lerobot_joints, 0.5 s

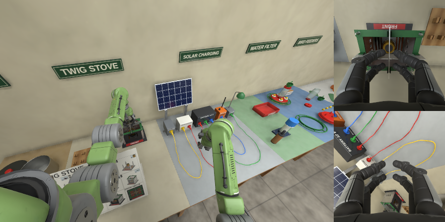R joints -10 -22 72 74 42 -122 -124, 544 -115 221, 41 7 -91, -91 9 -41, 15, tips 18 -16 146, 18 16 146, -18 15 147, -18 -16 147. L joints 19 44 31 20 39 -116 -39, 648 393 156, 1 0 -100, -52 86 -1, 16, tips 18 16 146, 18 -16 146, -18 -17 146, -18 16 146. Torso joints 822. Base. Camera 117 17 816, 73 13 -67, 18 -98 0
{"right_j1.pos": -10.0, "right_j2.pos": -22.5, "right_j3.pos": 72.3, "right_j4.pos": 73.7, "right_j5.pos": 42.2, "right_j6.pos": -122.0, "right_j7.pos": -123.6, "right_grip.pos": 12, "right_thumb_x.pos": 18.1, "right_thumb_y.pos": -15.5, "right_thumb_z.pos": 146.1, "right_index_x.pos": 18.4, "right_index_y.pos": 15.6, "right_index_z.pos": 146.4, "right_middle_x.pos": -18.4, "right_middle_y.pos": 15.4, "right_middle_z.pos": 146.6, "right_ring_x.pos": -18.4, "right_ring_y.pos": -15.7, "right_ring_z.pos": 146.6, "left_j1.pos": 19.1, "left_j2.pos": 44.3, "left_j3.pos": 30.9, "left_j4.pos": 19.6, "left_j5.pos": 38.8, "left_j6.pos": -115.7, "left_j7.pos": -39.5, "left_grip.pos": 13, "left_thumb_x.pos": 18.4, "left_thumb_y.pos": 16.3, "left_thumb_z.pos": 146.1, "left_index_x.pos": 18.4, "left_index_y.pos": -16.2, "left_index_z.pos": 146.4, "left_middle_x.pos": -18.4, "left_middle_y.pos": -16.5, "left_middle_z.pos": 146.4, "left_ring_x.pos": -18.4, "left_ring_y.pos": 15.9, "left_ring_z.pos": 146.2, "t1.pos": 822.4, "forward.pos": 0.0, "left.pos": 0.0, "turn_left.pos": 0.0}

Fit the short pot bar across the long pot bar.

{"right_j1.pos": -10.0, "right_j2.pos": -22.5, "right_j3.pos": 72.3, "right_j4.pos": 73.7, "right_j5.pos": 42.2, "right_j6.pos": -122.0, "right_j7.pos": -123.6, "right_grip.pos": 12, "right_thumb_x.pos": 18.1, "right_thumb_y.pos": -15.3, "right_thumb_z.pos": 145.7, "right_index_x.pos": 18.4, "right_index_y.pos": 16.1, "right_index_z.pos": 146.1, "right_middle_x.pos": -18.4, "right_middle_y.pos": 15.6, "right_middle_z.pos": 146.6, "right_ring_x.pos": -18.4, "right_ring_y.pos": -15.6, "right_ring_z.pos": 146.7, "left_j1.pos": 19.1, "left_j2.pos": 13.4, "left_j3.pos": 65.9, "left_j4.pos": 35.7, "left_j5.pos": 45.0, "left_j6.pos": -126.4, "left_j7.pos": -33.3, "left_grip.pos": 40, "left_thumb_x.pos": 18.4, "left_thumb_y.pos": 33.1, "left_thumb_z.pos": 146.1, "left_index_x.pos": 18.4, "left_index_y.pos": -32.8, "left_index_z.pos": 146.4, "left_middle_x.pos": -18.4, "left_middle_y.pos": -33.0, "left_middle_z.pos": 146.4, "left_ring_x.pos": -18.4, "left_ring_y.pos": 33.4, "left_ring_z.pos": 146.2, "t1.pos": 822.4, "forward.pos": 0.1, "left.pos": 0.1, "turn_left.pos": 0.0}
